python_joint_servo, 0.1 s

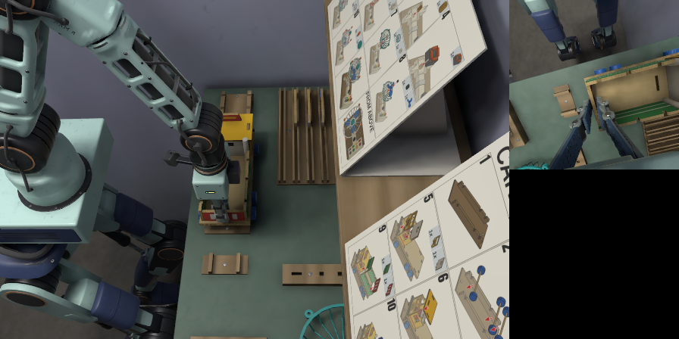R joints 2 19 -1 135 1 26 -4, 361 -14 82, 0 1 -100, 0 100 1, 13. Torso joints 344. Base. Camera 515 -562 1024, -8 57 -82, 100 3 -7
arm.servo_j([0.035, 0.329, -0.012, 2.364, 0.023, 0.448, -0.064])
arm.gripper.move(0.013)
torso.move(0.344)
base.move(0.000, 0.000, 0.000)

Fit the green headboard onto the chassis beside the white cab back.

arm.servo_j([0.035, 0.300, -0.014, 2.366, 0.022, 0.474, -0.064])
arm.gripper.move(0.020)
